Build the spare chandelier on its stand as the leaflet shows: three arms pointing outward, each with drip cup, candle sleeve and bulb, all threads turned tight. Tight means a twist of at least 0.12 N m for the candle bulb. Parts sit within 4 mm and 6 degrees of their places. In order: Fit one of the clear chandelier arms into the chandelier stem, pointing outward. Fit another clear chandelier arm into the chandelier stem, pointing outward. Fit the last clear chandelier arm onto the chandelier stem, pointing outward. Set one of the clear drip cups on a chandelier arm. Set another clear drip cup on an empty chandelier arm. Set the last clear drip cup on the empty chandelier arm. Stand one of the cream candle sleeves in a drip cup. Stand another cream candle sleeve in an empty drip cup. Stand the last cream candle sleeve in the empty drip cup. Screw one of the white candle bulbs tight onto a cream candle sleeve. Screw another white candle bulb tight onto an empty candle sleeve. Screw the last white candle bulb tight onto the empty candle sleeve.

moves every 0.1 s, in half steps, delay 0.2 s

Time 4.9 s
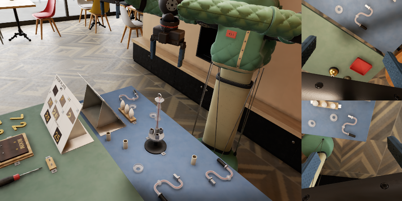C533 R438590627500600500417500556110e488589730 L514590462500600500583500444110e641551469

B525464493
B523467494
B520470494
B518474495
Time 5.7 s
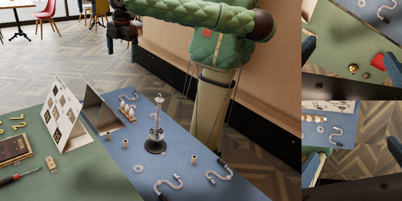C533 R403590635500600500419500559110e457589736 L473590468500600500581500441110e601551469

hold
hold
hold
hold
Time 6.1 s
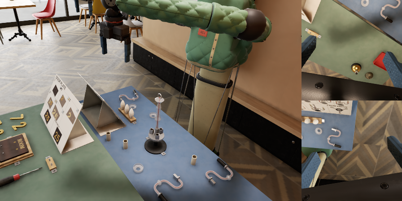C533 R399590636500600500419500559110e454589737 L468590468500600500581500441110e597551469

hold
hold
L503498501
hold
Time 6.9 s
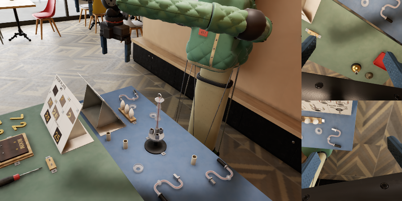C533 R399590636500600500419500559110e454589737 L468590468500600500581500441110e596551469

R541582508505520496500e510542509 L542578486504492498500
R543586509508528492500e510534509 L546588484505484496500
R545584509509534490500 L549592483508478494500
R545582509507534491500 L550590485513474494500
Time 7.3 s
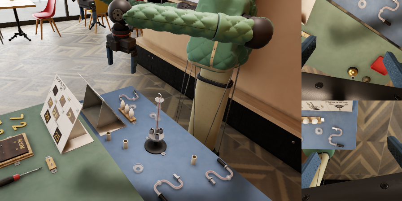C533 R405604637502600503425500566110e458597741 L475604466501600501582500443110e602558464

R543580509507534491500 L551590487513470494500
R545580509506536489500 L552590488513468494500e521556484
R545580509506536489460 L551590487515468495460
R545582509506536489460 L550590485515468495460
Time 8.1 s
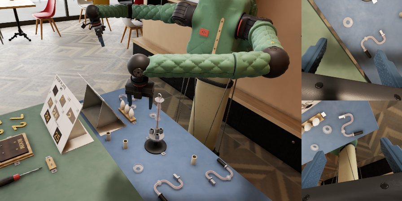C533 R424643640521597507470500595078e467607750 L495645459504597522599500484070e621583454

R544578505501534487500 L546590486514468503500e539562494
R544580505499536487500 L548590486514468503500e540558496
R543578503499536487500 L546588484514470503500
R543580503499536487500e530552509 L546590484514470503500
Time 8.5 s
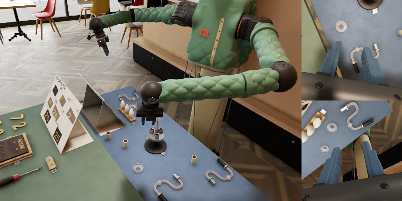C533 R432659641531595503493500600034e473616753 L504664456499595532600500505034e632595451

R543580503497536488500e538566507 L545590483515468504500
R542580501495536489500 L543590483514468507500
R540578502495534489500 L543588483514470507500
R540580502495534489500 L543588483514470507500
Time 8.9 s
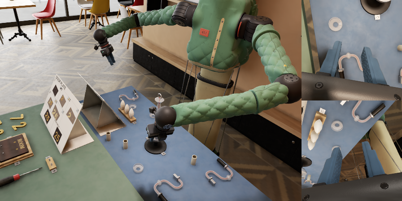C533 R442680642541591490524499597034e483627757 L514687452487590542595500531034e644608450

R540580502493536490500 L543590483512468508500
R540578502493536490500 L543590483512468508500
R540580502492536491500 L545590483510468509500e540558517
R540580502492536491500 L540590482511470510500e535556520
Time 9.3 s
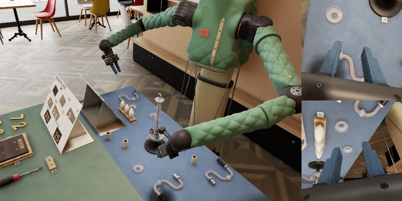C533 R450698642544587476549500587034e495638761 L523707448472584546585500553034e657622453

R538582503492536491500 L540588481508474509500
R537584504490536491500 L535580485505480507500
R537584504491532493500e574554498 L529566487504488505500
R534580503494524496500 L520550491
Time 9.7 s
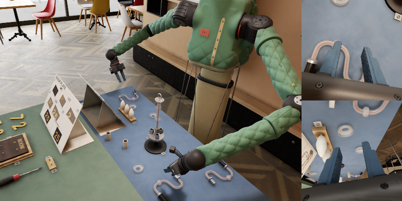C533 R458717642542581459571499571034e512650764 L532727444457578544571500570034e667634457

R528570503495516498500 L511534495
R520552502497508499500 L504516500
R512536503500504500500
R507516501
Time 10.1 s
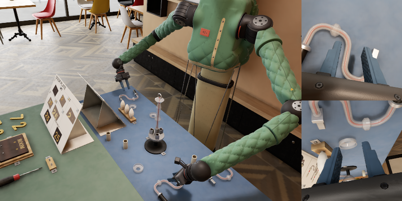C533 R465734643536577447583500556034e527660763 L536739442453577544567500574034e668641460

hold
hold
hold
L503496501500498500500
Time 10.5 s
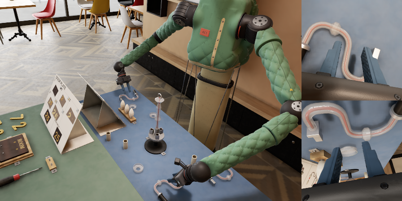C533 R467740643535577446584500555034e529662763 L536740442453577543567500574034e668641460

hold
R503494501
R503494503
hold
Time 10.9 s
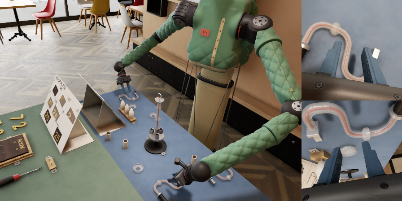C533 R467740643535577446584500555034e529662763 L536740442453577543567500574034e668641460

hold
hold
R499512498 L502514499
R497530499 L501530497501502502500
R498542501 L499542498
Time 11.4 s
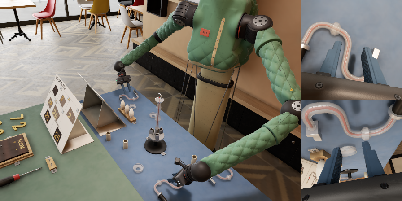C533 R467739643535577446584500555034e529662763 L536740442453577543567500574034e668641460

R498544501498500501500 L499542498498500501500
R500536500 L502532499
R503524501 L503522503
R504510500 L503510501
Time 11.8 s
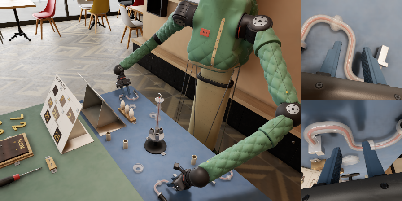C533 R466748643535576446584500555034e529666760 L536748442452577543567500574034e665647462

hold
hold
R501498502500500500466 L503498501500500500466
hold
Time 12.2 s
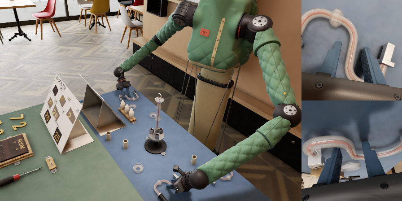C533 R466752643535576446584500555034e529667759 L536752442452577543567500574034e664648463

R502496499
hold
hold
hold
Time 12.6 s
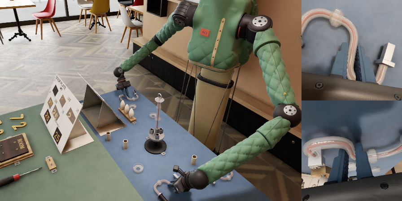C533 R466752643535576446584500555012e529667759 L536752442452577543567500574013e664648463

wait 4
L504494500
hold
hold
hold
L503474501
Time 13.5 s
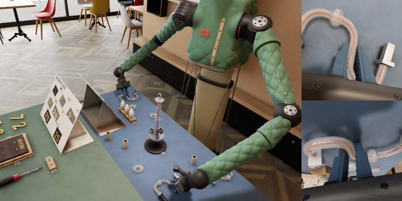C533 R466752643535576446584500555012e529667759 L536752442452577543567500574013e664648463

L501450502497498497500
L499440503490490491500e509444474
L498442505483482486500
L496446506479478481500
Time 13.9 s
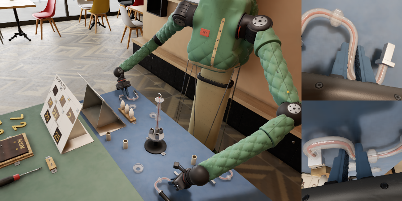C533 R466752643535576446584500555012e529667759 L536745442453579541566501575013e666645461

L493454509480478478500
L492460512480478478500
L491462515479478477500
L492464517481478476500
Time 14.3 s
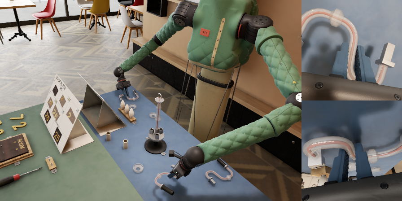C533 R466752643535576446584500555012e529667759 L534735444461590520553504585013e666628454

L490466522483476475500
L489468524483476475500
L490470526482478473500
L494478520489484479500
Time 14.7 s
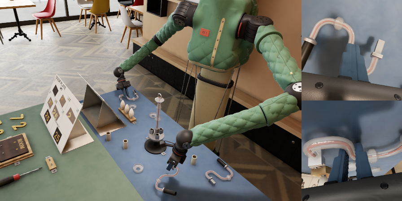C533 R466752643535576446584500555012e529667759 L532728448476597501538509592000e658615451

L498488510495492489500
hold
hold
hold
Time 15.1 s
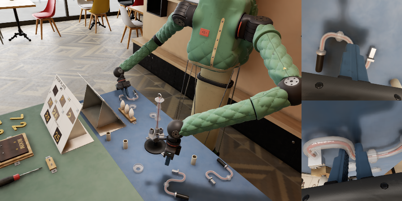C533 R466752643535576446584500555012e529667759 L530724451488599491531512594000e648609450

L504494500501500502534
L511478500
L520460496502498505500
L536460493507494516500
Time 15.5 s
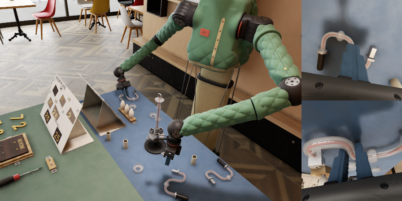C533 R466752643535576446584500555012e529667759 L531724451488599492531511595000e648609450

L550474489513492525500
L553502488515492529500
L547526488515492530500
L532546493515492530500
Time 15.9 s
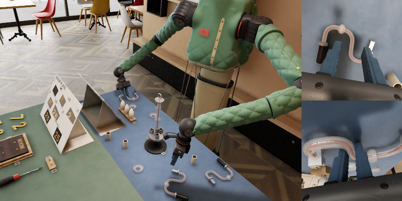C533 R466752643535576446584500555012e529667759 L538717449475597497525509596034e663607450

L513554494513494529500e537548514
L507562497511494530500e527554517
L502560499511492530500e521562519
L501564502509494531500e516566521
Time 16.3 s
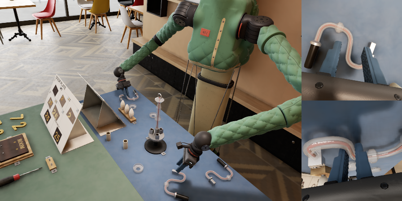C533 R466752643535576446584500555012e529667759 L544726447457590505519504598034e678616452

L501562502508496527500
L503560501505496517500
L503558501
L500544500
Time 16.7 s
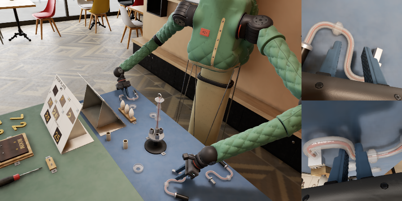C533 R466752643535576446584500555012e529667759 L544742447437577509514500599034e683629457

L502534504
L502518504
hold
R503496501 L502496499
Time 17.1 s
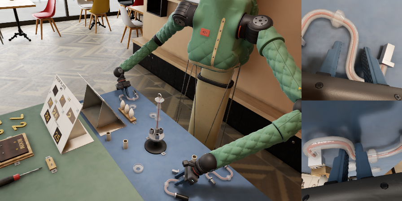C533 R466752643535576446584500555012e529667759 L544752447436577509514499599034e681637460

L502496499500500500466
hold
hold
hold
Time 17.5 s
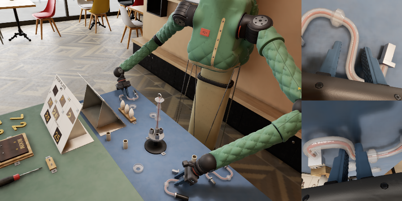C533 R466752643535576446584500555012e529667759 L543752447436577509514500599031e681638460

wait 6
L505498502
hold
hold
hold
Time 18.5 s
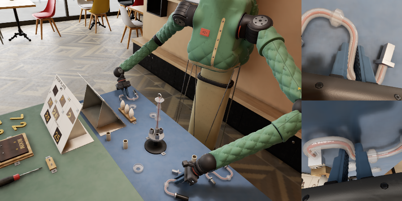C533 R466752643535576446584500555012e529667759 L543752447436577509514500599013e681638460

L503476501
L501454502498498496500
L500442504496494486500e492456482
L499442507494492476500e480454480
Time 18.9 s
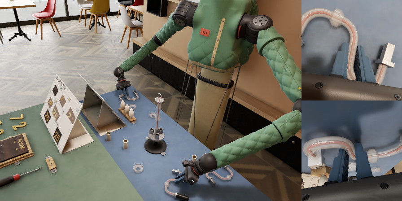C533 R466752643535576446584500555012e529667759 L544750447436577509513500599013e682637459

L498446510492490471500e470458481
L494452511491488469500e460464483
L491456515492486466500
L490458517492488466500
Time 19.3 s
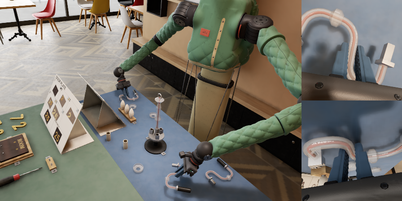C533 R466752643535576446584500555012e529667759 L543738448448586502508502600013e680626455

L487460521494488466500
L485462522494488466500
L483464525494490466500
L483464527496490465500
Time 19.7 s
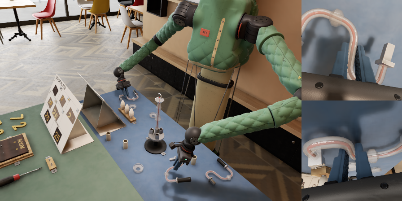C533 R466752643535576446584500555012e529667759 L540730451471596493499507600013e669620452

L482464530495490463500
L483466531495490463500e399474503
L481466532497492464500e392476508
L479466533497492464500
